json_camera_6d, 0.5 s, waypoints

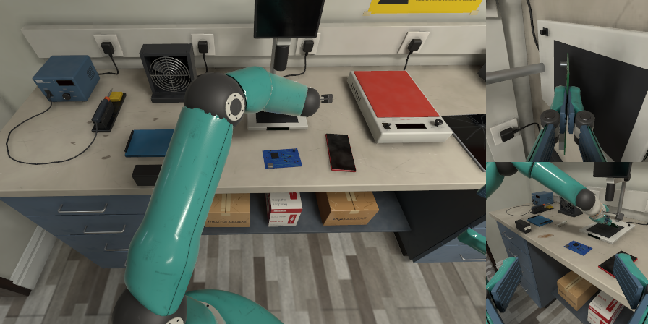R 364 75 402, -73 -49 48, 69 -57 45, 96. L 143 -204 824, -1 -26 96, 1 96 26, 1. Camera 591, 0 -62 -78
{"right": {"position": [0.364, 0.075, 0.402], "rotation": [-0.055, -0.655, -0.754, 0.686, -0.573, 0.448], "gripper": 0.096}, "left": {"position": [0.143, -0.204, 0.824], "rotation": [1.000, -0.016, 0.010, 0.013, 0.964, 0.264], "gripper": 0.001}}

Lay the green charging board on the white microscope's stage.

{"right": {"position": [0.364, 0.075, 0.402], "rotation": [-0.055, -0.654, -0.755, 0.686, -0.574, 0.447], "gripper": 0.096}, "left": {"position": [0.143, -0.200, 0.834], "rotation": [1.000, -0.016, 0.010, 0.013, 0.964, 0.265], "gripper": 0.020}}
